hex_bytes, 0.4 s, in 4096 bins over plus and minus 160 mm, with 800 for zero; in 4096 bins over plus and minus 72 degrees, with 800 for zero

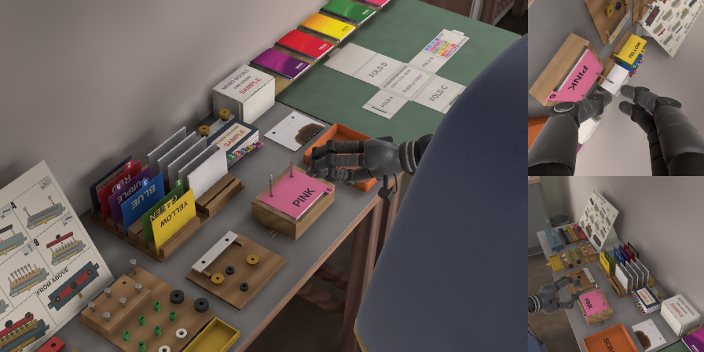R 118 1067 1193, -90 37 23, -43 -85 -29, 12, tips 0 -18 177, 15 16 178, -15 16 178. Base. Camera 2028, 0 67 74, 100 0 0

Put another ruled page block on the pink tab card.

724907A0B7FF9D158BEC3800800800800800800800800800800800800
